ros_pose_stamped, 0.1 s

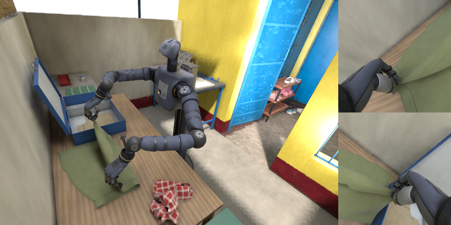R 612 5 214, -1 -1 -100, 100 1 -1, 0, tips 16 44 123, 20 59 126, 3 58 126, -12 51 122, -27 53 109. L 618 396 90, -1 0 -100, -100 -1 1, 0, tips 15 -45 121, 19 -58 126, 5 -54 124, -12 -51 122, -28 -53 109. Base. Camera 717 950 806, -49 -70 -52, -84 54 7
right_pose: {position: {x: 0.6122, y: 0.0046, z: 0.2144}, orientation: {x: -0.703, y: -0.711, z: 0.005, w: 0.001}}
right_gripper: {position: 0.0000}
right_thumb: {thumb_x: 0.0163, thumb_y: 0.0435, thumb_z: 0.1227}
right_index: {index_x: 0.0196, index_y: 0.0585, index_z: 0.1260}
right_middle: {middle_x: 0.0030, middle_y: 0.0585, middle_z: 0.1257}
right_ring: {ring_x: -0.0124, ring_y: 0.0508, ring_z: 0.1221}
right_little: {little_x: -0.0275, little_y: 0.0530, little_z: 0.1093}
left_pose: {position: {x: 0.6185, y: 0.3965, z: 0.0896}, orientation: {x: 0.710, y: -0.704, z: -0.002, w: 0.003}}
left_gripper: {position: 0.0000}
left_thumb: {thumb_x: 0.0155, thumb_y: -0.0455, thumb_z: 0.1215}
left_index: {index_x: 0.0192, index_y: -0.0582, index_z: 0.1257}
left_middle: {middle_x: 0.0047, middle_y: -0.0543, middle_z: 0.1242}
left_ring: {ring_x: -0.0123, ring_y: -0.0511, ring_z: 0.1220}
left_little: {little_x: -0.0275, little_y: -0.0528, little_z: 0.1092}
base: {forward: 0.0000, left: 0.0000, turn_left: 0.000}

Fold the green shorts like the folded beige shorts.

right_pose: {position: {x: 0.6086, y: 0.0044, z: 0.2171}, orientation: {x: -0.704, y: -0.710, z: 0.004, w: -0.001}}
right_thumb: {thumb_x: 0.0193, thumb_y: 0.0689, thumb_z: 0.1094}
right_index: {index_x: 0.0196, index_y: 0.0395, index_z: 0.1178}
right_middle: {middle_x: 0.0044, middle_y: 0.0484, middle_z: 0.1210}
right_ring: {ring_x: -0.0124, ring_y: 0.0507, ring_z: 0.1220}
right_little: {little_x: -0.0274, little_y: 0.0534, little_z: 0.1093}
left_pose: {position: {x: 0.6152, y: 0.3965, z: 0.0923}, orientation: {x: 0.710, y: -0.704, z: 0.000, w: 0.001}}
left_thumb: {thumb_x: 0.0193, thumb_y: -0.0685, thumb_z: 0.1093}
left_index: {index_x: 0.0195, index_y: -0.0390, index_z: 0.1177}
left_middle: {middle_x: 0.0047, middle_y: -0.0480, middle_z: 0.1212}
left_ring: {ring_x: -0.0122, ring_y: -0.0513, ring_z: 0.1220}
left_little: {little_x: -0.0274, little_y: -0.0532, little_z: 0.1092}
base: {forward: 0.0070, left: 0.0000, turn_left: 0.000}
